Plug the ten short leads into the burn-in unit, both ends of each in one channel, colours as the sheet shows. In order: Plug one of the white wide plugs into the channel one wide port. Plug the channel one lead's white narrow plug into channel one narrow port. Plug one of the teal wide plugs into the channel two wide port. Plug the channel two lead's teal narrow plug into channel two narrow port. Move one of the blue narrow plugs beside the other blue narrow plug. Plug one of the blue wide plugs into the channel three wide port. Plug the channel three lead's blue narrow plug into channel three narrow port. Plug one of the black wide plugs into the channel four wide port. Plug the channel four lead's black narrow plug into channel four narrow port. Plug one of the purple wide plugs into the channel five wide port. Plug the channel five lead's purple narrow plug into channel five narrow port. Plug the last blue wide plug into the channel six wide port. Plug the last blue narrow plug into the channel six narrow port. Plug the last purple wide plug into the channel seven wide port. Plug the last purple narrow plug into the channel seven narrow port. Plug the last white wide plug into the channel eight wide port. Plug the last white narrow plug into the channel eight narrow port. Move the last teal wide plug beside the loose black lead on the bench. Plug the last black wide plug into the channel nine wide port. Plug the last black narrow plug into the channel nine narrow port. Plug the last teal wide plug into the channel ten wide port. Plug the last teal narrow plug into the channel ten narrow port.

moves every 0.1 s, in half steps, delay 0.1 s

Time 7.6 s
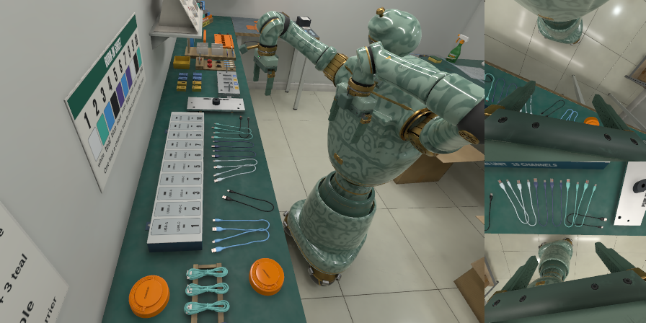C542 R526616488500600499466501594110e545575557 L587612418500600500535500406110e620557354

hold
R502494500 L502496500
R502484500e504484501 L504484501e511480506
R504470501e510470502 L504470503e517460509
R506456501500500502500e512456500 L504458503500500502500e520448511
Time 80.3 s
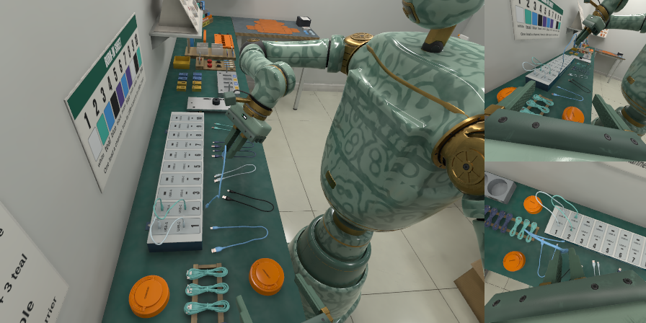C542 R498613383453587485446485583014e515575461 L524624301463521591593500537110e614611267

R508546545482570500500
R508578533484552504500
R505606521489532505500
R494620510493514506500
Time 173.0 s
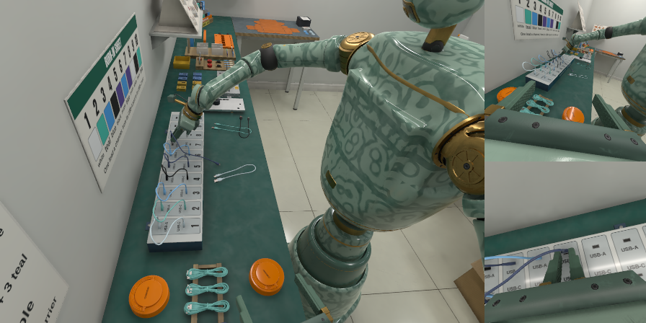C542 R446661456447585497490497599014e532587493 L524624301463521591593500537110e614611267

hold
hold
hold
hold
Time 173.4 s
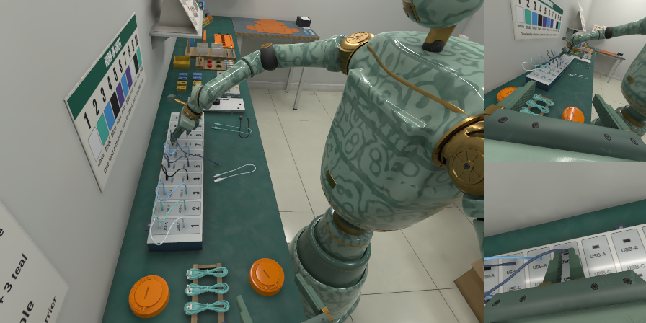C542 R446660456447585497489497599014e532587493 L524624301463521591593500538110e614611267

hold
hold
hold
hold
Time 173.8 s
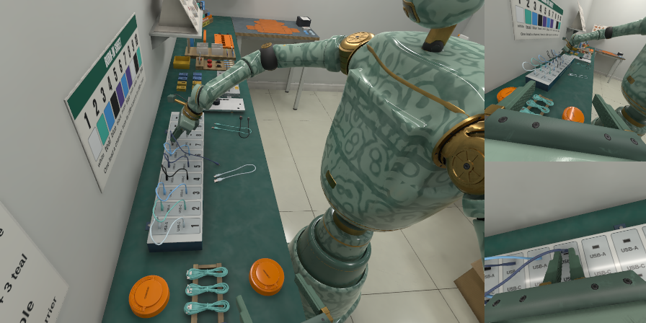C542 R446660456447585497489497599014e532587493 L524624301463521591593500537110e614611267

hold
hold
hold
hold
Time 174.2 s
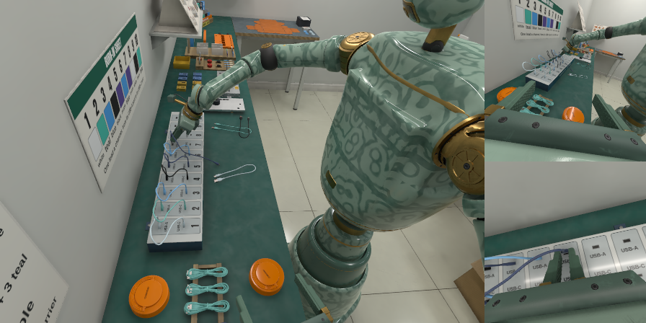C542 R446660456447585497489497599014e532587493 L524624301463521591593500537110e614611267

R502504502498502498500
R502508502495502497500
R502512500e497498497
R500512500
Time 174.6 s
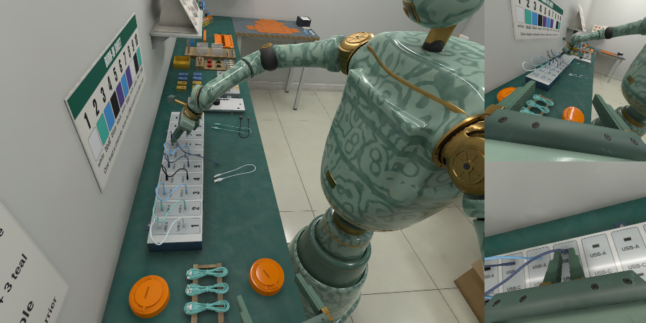C542 R446662456448585495490499600014e531587493 L524624301463521591593500537110e614611267

R500512500
R500514502
hold
hold
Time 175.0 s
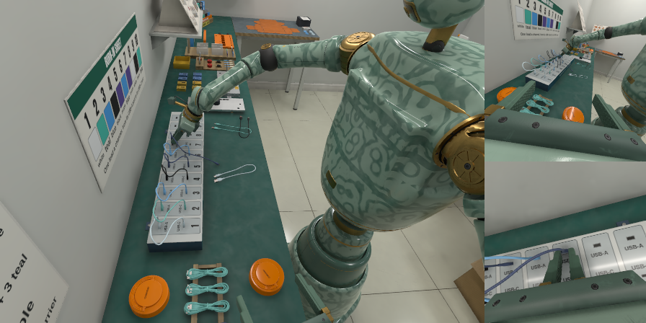C542 R446663456448585495490500600014e531587492 L524624301463521591593500537110e614611267

hold
hold
R500512500
R500518500
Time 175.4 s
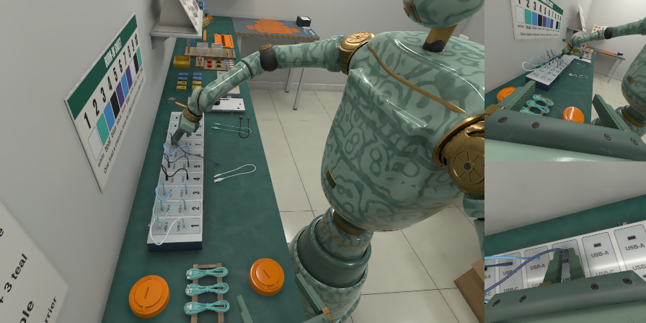C542 R446664456448585495490500600014e531588492 L524624301463521591593500537110e614611267

R500522500
R500526502
R500532502
R500536502
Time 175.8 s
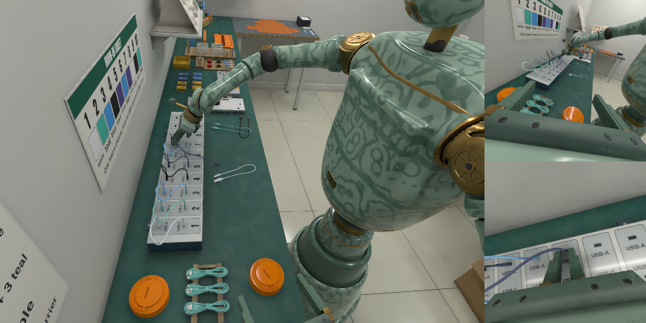C542 R446664456447584495490500600014e531588492 L524624300463521591593500537110e614611267

hold
R502524502
R502512502
R502502502
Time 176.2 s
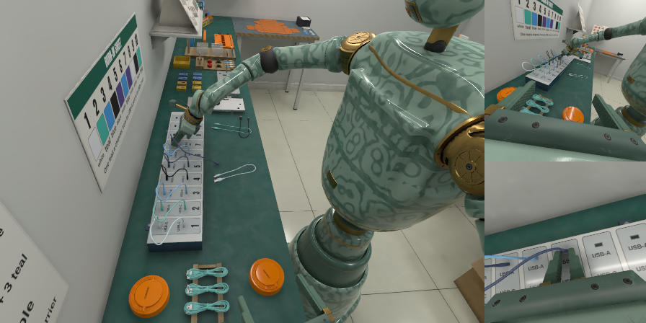C542 R446666456446584495490500600014e531589491 L524624300463521591593500538110e614611267

R502500500
hold
R500500500500500498500
hold
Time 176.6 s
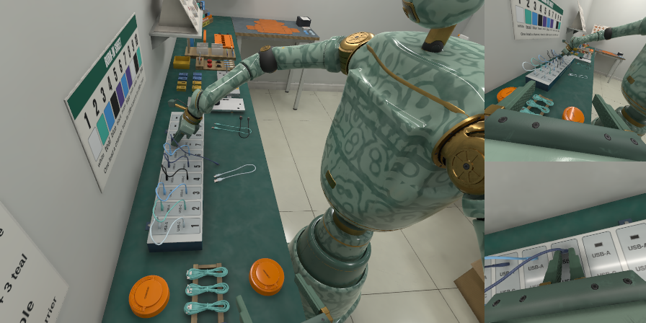C542 R446666456448585495490499600014e531589491 L524624301463521591593500538110e614611267

hold
R502500502500500500510
R502500502500500500509
hold
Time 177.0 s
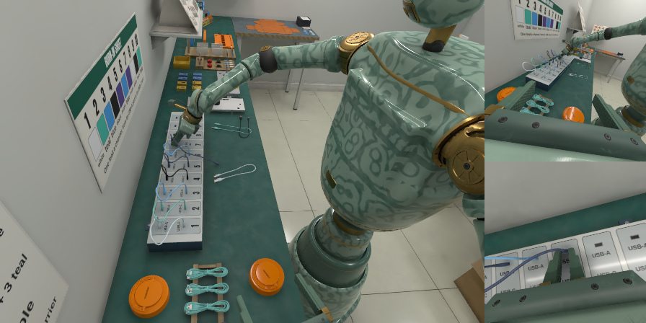C542 R446666456448585495490500600024e531589491 L524624301463521591593500537110e614611267

R500498500
R500496500
R508480500
R519456502
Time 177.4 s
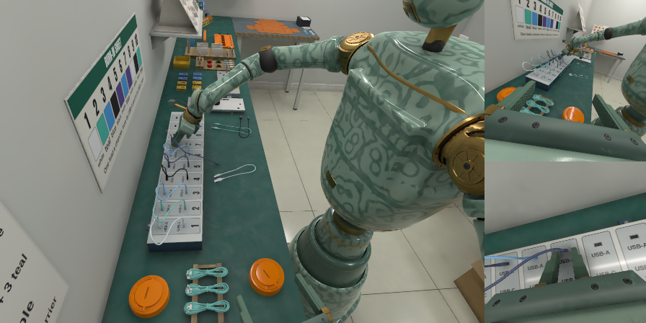C542 R446665456448586495490500600023e532588492 L524624301463521591593500537110e614611267

R530424505
R542404505502500500500
R566416493506498490500
R592448479509496477500e512458526
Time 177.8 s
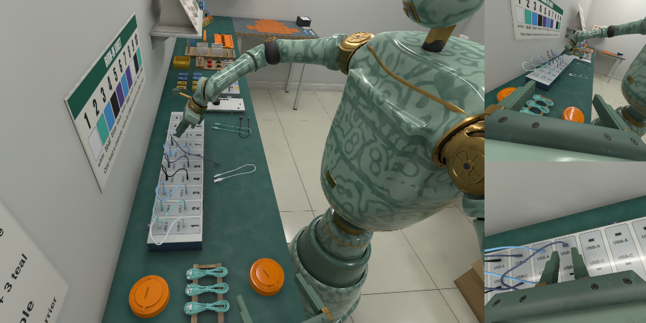C542 R452652457448585496490499600023e535582500 L524624301463521591593500537110e614611267

R607490465513494468500
R613522458516492463500
R613544456517492459500
R607556455515492460500
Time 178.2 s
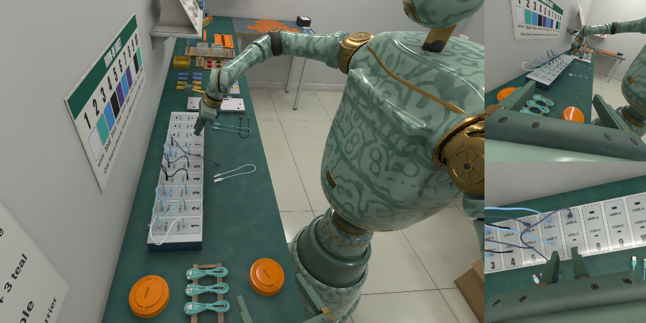C542 R472647450465594501486493599023e536577502 L524624301463521591593500537110e614611267

R584562462513494466500
R557564471508494473500
R529552483505496485500
R510536491503498493500
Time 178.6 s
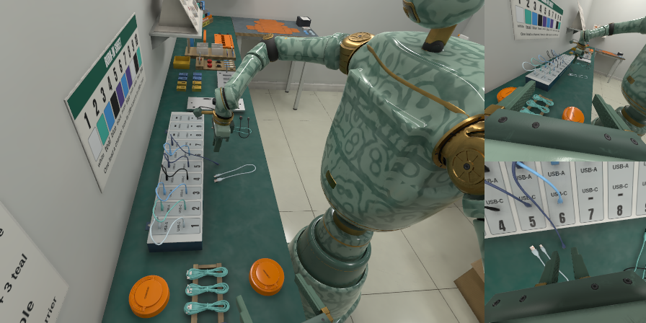C542 R490661442489599509478489597023e531582494 L524624301463521591593500537110e614611267

R502516498
hold
R500500500
hold
hold
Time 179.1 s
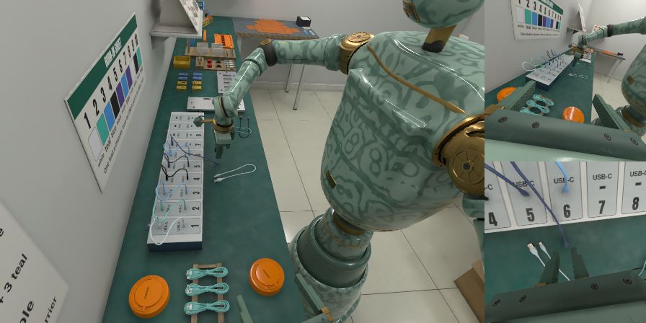C542 R490664441490599510478488597023e530583493 L524624301463521591593500537110e614611267

hold
R497516505489492496496
R494534510480484494500
R492548510481486496500
R493552506490492500500
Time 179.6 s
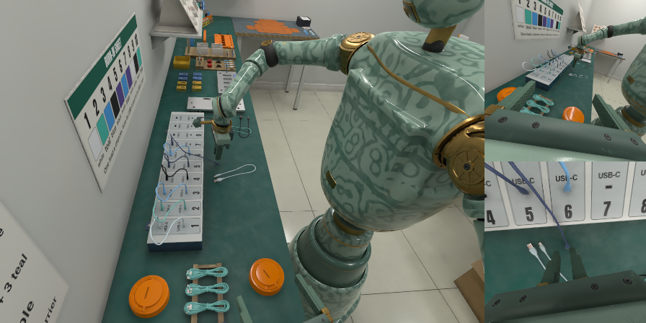C542 R489669443493600501471497596019e533586495 L524624301463521591593500537110e614611267

R496542501496496501500
R498528498
R500514500
hold
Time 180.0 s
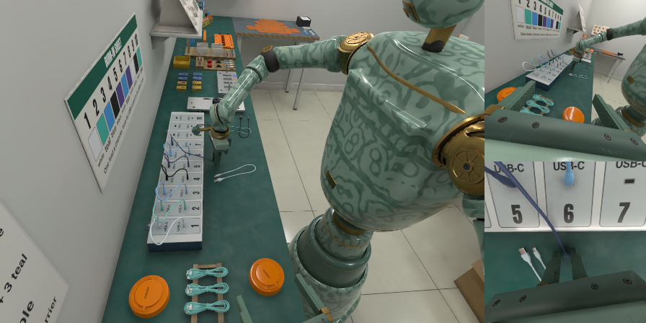C542 R489677443493600498468500595019e533590494 L524624301463521591593500538110e614611267

hold
R500498500
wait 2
R500498500500500500481
hold
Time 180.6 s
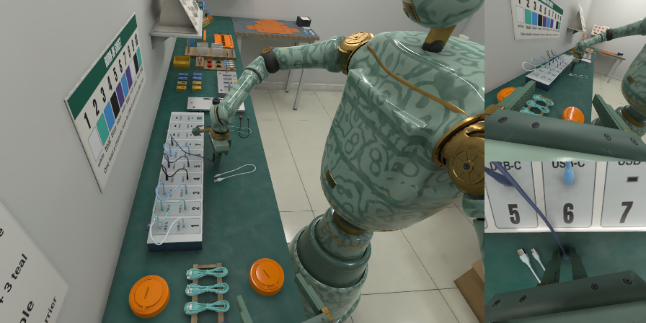C542 R488677443493600498468500595019e533590494 L524624301463521591593500537110e614611267

hold
hold
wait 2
R501484504498502509500
R500468508496504519500
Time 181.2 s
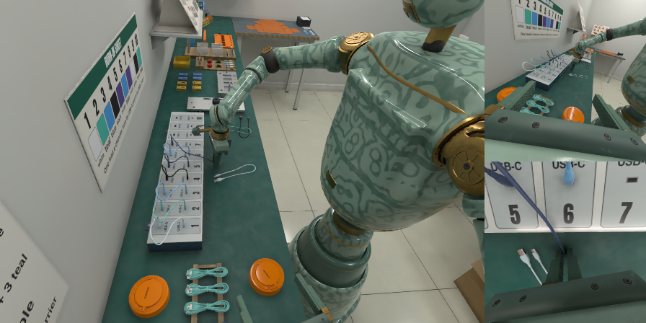C542 R488676443491600497469500595009e534589495 L524624301463521591593500538110e614611267

R497446515495508532500
R492432518493510543500
R481428523491512549500
R469434527489514552500e546480547
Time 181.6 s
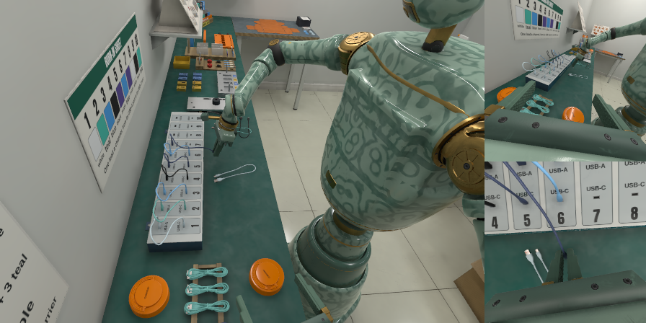C542 R487665446467594495474496597009e540586503 L524624301463521591593500537110e614611267

R452448531489514552500
R436462533489512552500
R424480534489512552500
R418494535490510547500
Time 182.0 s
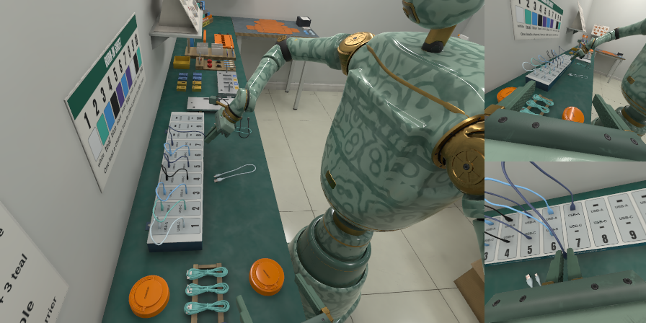C542 R474655453431572493486496599009e549585510 L524624301463521591593500538110e614611267

R427510529493506534500
R441524520497504521500
R465528508498502511500
R484524504499502504500e491514486
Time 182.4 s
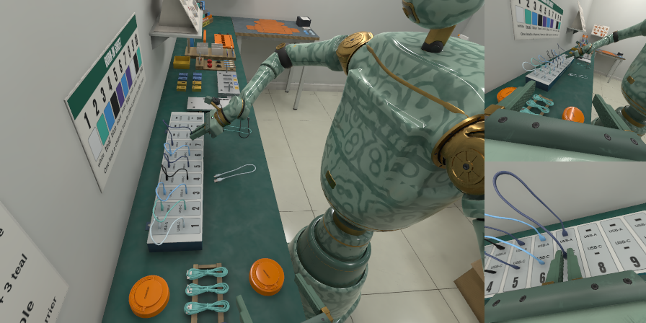C542 R461658457419558493489497599009e548591507 L524624301463521591593500538110e614611267

R497514503
hold
hold
hold
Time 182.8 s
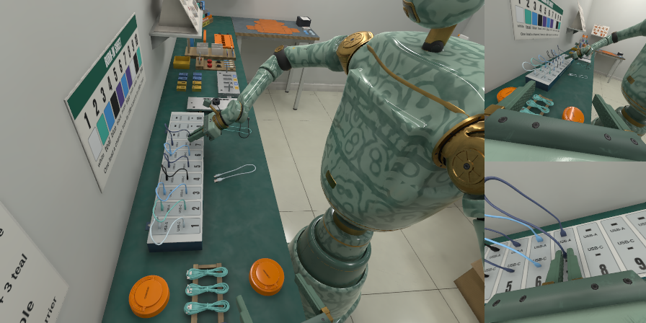C542 R461660458419558493490497599009e548592507 L524624301463521591593500537110e614611267

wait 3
R500506500500500502500
R502512500499500504500
R502514500
R500512502
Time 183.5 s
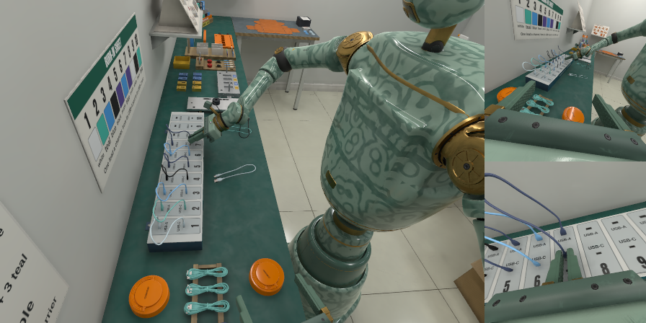C542 R461662457418556493490498599009e548593506 L524624301463521591593500537110e614611267

R500514502
R500514500
R500514500
hold
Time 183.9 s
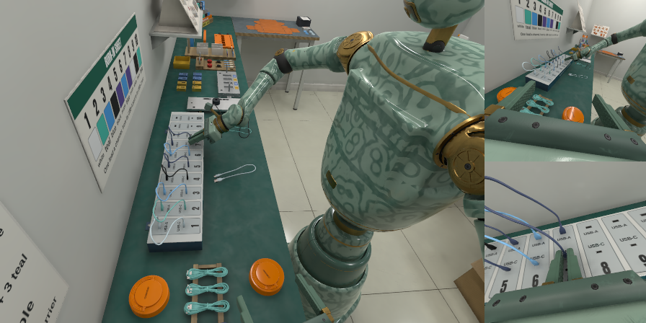C542 R461663458417555493490498599009e548594506 L524624301463521591593500537110e614611267

hold
R500516500
R500520500
R500524500
R500522500
